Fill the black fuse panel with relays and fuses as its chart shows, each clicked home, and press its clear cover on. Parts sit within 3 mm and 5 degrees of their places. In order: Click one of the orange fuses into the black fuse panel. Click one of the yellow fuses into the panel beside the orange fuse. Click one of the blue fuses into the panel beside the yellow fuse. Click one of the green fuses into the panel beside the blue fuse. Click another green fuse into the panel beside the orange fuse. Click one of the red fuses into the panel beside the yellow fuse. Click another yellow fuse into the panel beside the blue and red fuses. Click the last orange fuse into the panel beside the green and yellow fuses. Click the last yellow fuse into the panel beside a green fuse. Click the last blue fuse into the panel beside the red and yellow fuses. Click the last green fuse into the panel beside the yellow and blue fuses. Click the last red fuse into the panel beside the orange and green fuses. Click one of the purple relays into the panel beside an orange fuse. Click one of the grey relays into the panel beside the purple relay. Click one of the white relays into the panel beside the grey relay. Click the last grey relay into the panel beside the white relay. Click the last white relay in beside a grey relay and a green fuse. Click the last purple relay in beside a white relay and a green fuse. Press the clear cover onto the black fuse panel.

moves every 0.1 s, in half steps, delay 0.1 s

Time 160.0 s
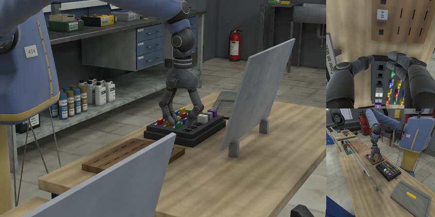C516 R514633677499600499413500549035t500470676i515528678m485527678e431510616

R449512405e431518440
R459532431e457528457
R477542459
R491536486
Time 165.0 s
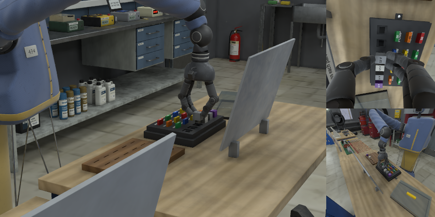C516 R532634710498600500413499550026t500475676i515524678m485523678e454511642

hold
hold
hold
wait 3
R499502504503498501500
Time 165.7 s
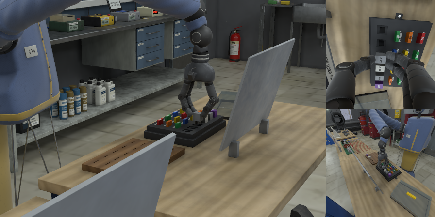C516 R532634710498600500413499550026t500475676i515524678m485523678e454511642

R499506504504496501500
R499508503
R499506503
R499504503
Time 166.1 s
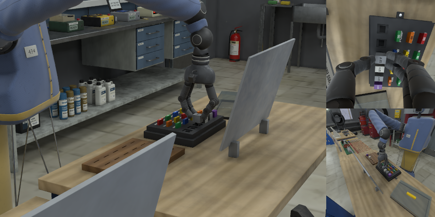C516 R532636710498600502412497548026t500475676i515524678m485523678e454513641

R499502503
R499502503
hold
R499500503
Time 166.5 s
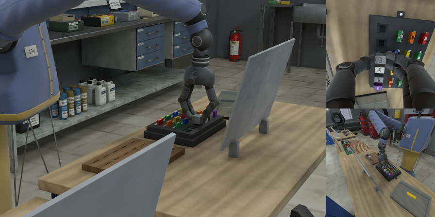C516 R532637710498600502412497548025t500475676i515524678m485523678e454513641

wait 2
R497504503t500508498i500493498m500492498
R497508503t500517494i500486495m500485495
R499512503t500526489i500479492m500478492
R499516503t500528487i500478491m500477491
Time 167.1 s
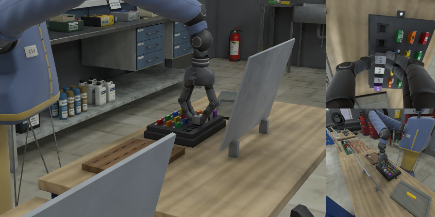C516 R532638710498600502412497548024t500476676i515523677m485522678e455514641

R499516503m500477491
R498516501
hold
hold
